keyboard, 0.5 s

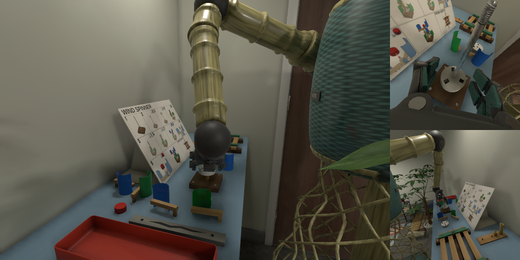R 41 260 605, 1 60 80, 100 1 -2, 76. Base. Camera 344, 0 23 97, 100 0 0

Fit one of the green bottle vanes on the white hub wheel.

> a3 r47 s2 k5 q3 x8
